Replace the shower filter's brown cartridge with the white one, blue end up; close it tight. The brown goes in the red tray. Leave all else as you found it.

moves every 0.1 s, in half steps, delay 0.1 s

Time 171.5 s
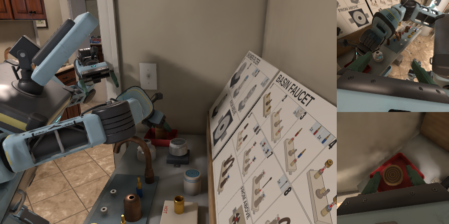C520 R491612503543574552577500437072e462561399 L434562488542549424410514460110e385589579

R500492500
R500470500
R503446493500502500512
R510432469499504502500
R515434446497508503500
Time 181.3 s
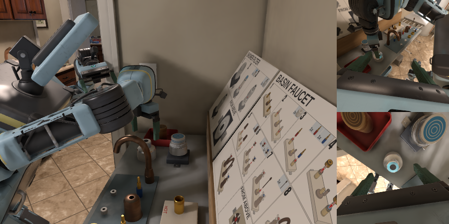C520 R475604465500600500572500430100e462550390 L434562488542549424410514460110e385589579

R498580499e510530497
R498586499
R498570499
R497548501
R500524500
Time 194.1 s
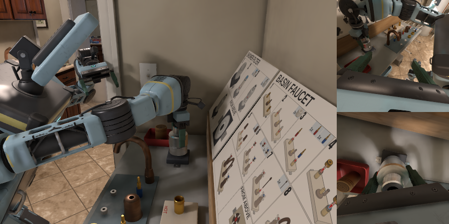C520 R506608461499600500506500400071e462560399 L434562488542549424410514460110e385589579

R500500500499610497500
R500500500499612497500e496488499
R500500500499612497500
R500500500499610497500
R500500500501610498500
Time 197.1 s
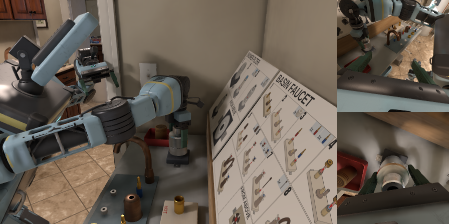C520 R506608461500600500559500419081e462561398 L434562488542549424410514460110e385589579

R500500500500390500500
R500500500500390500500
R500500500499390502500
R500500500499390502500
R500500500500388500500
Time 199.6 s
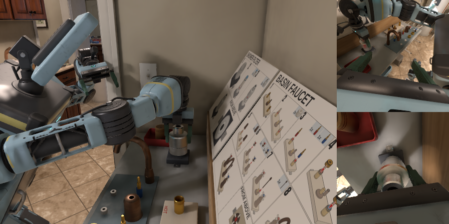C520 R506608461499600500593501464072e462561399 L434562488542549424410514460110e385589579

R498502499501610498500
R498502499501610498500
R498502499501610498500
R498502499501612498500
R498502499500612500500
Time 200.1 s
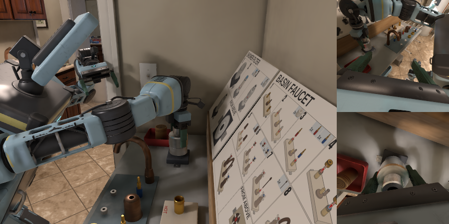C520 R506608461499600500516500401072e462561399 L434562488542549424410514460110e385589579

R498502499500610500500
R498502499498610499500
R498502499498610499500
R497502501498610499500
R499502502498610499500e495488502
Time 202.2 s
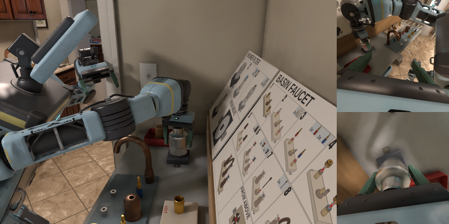C520 R506612461498600499405499532082e462559399 L434562488542549424410514460110e385590579

R500490500501462498500
R502484501501418498500
R502486501500394500500
R500494500498390499500
R497500501500390500500
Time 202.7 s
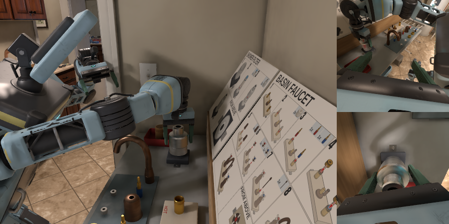C520 R506609461499600500404499472082e462558399 L434562488542549424410514460110e385590579

R500500500500390500500
R501500498500390500500
R500502500500388500500
R499502502500388500500
R499500502498390499500
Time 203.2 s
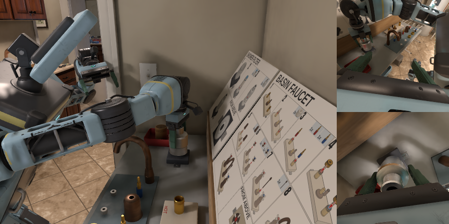C520 R506609461500600500476500403082e462560398 L434562488542549424410514460110e385590579

R500500500498390499500
R500500500499388502500
R500500500499388502500
R500500500500390500500
R500500500500390500500
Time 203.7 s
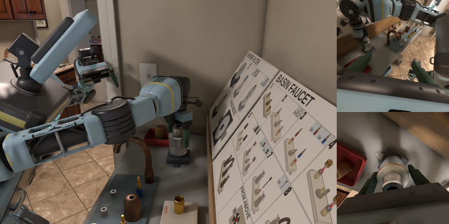C520 R506609461500600499572500430082e462561398 L434562488542549424410514460110e385590579

R500500500500390500500
R500500500500390500500
R500500500499390502500
R500500500499388502500
R500500500500388500500
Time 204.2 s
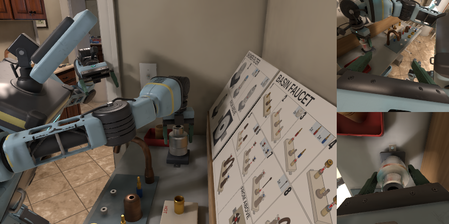C520 R506609461499600499596501527082e463562399 L434562488542549424410514460110e385590579

R500500500500390500500
R500500500500394500500
R500500500500426500500
R500500500500470500500
hold
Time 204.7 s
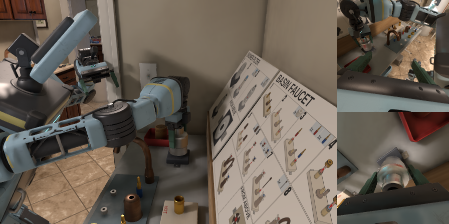C520 R506609461500600500544500590082e463563398 L434562488542549424410514460110e385590579

R500500500500500500472
hold
hold
hold
R500500500500504500500
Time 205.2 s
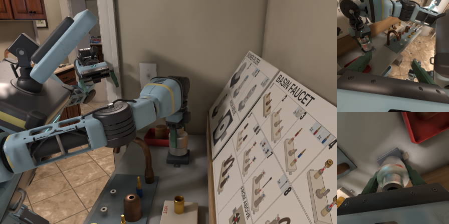C520 R506609461500600500543500590071e463563398 L434562488542549424410514460110e385590579

R500500500500538500500
R500502500500582500500
R500502500500606500500
R500502500500610500500
R500502500500610500500
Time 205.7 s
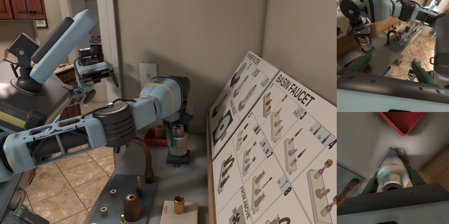C520 R506609461500600500587500549071e463562399 L434562488542549424410514460110e385590579

R500502500500610500500
R500502500500610500500
R500502500501610498500
R500502500501612498500
R498502499501612498500
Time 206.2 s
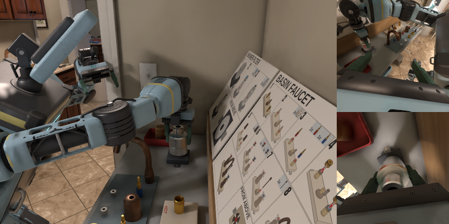C520 R506609461499600500586500450071e462562399 L434562488542549424410514460110e385590579

R498502499501610498500
R498502499501610498500
R498502499501610498500
R498502499498610499500
R498502499498610499500
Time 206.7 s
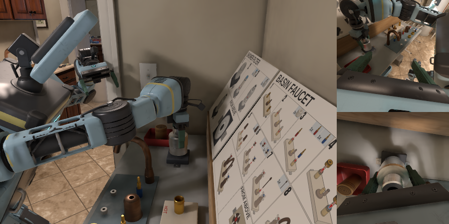C520 R506609461499600500500500400071e463561398 L434562488542549424410514460110e385590579

R498502499498610499500
R498502499498600499500
R498502499498586499500
R499502502500570500500e497492503
R499502502500558500500
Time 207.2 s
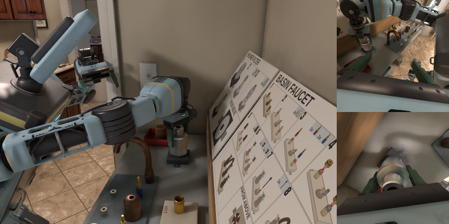C520 R506609461499600500421499439071e462560398 L434562488542549424410514460110e385590579

R499502502498548499500
R499502502500542500500
R499502502500536500500
R499502502500530500500
R499502502500524500500
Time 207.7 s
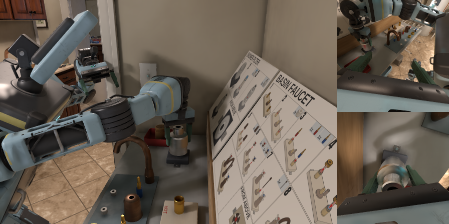C520 R506609461499600500403499474071e462559399 L434562488542549424410514460110e385590579

R499502502500516500500
R500500500500498500500
hold
hold
hold
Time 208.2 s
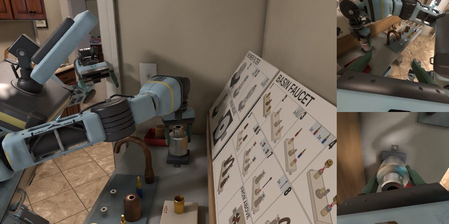C520 R506609461499600499402499480071e462559399 L434562488542549424410514460110e385590579

hold
R501500498500508500500
R501500498500518500534
R501500498500518500500
R500500500
hold
R500496500
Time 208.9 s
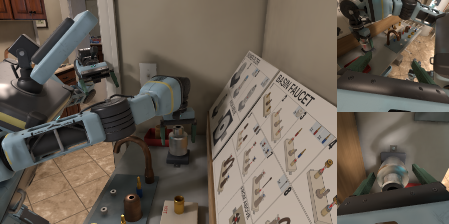C520 R506609461499600499401499489105e462559399 L434562488542549424410514460110e385590579

R500472500
R500446500501498498506
R500430500505494493500
R500426500509488488500
R497432497511482483500
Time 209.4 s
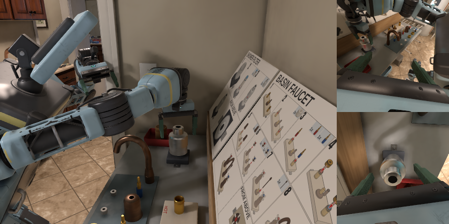C520 R506597461503600502401503486110e461552396 L434562488542549424410514460110e385590579

R493442495513478477500
R488458491513474477500
R485470488510470480500
R484476487506470479500
R482478486506470479500
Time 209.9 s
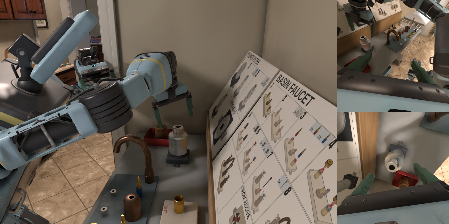C520 R503585459521597515410525464110e462545380 L434562488542549424410514460110e385590579

R478478485504470478500
R479478483502470477500
R478478485502472477500
R480478486502472477500
R480478486501472477500
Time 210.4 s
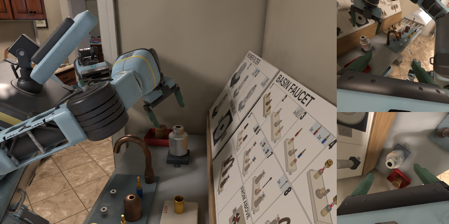C520 R498579455536590527431544443110e461542365 L434562488542549424410514460110e385590579

R480478486501474477500
R483482489499480480500
R488490491499488487500
R495496496500494494500
hold
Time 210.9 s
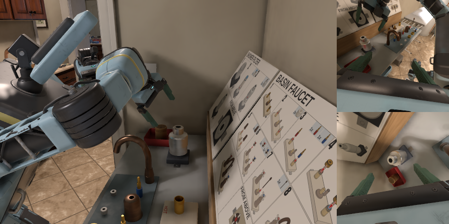C520 R493574451545582534451555432110e459541357 L434562488542549424410514460110e385590579

hold
hold
hold
hold
hold
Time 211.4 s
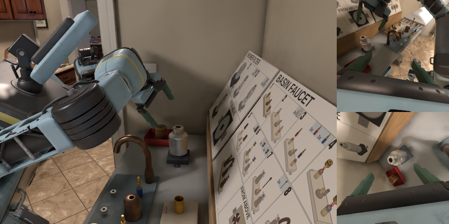C520 R493574451545582534451555432110e459541357 L434562488542549424410514460110e385590579

hold
hold
hold
hold
hold
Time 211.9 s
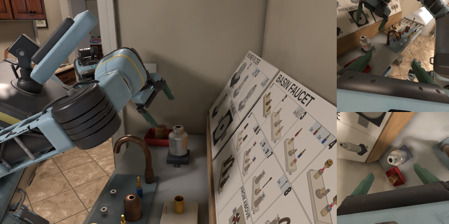C520 R494574451545582534451555432110e459541357 L434562488542549424410514460110e385590579

done
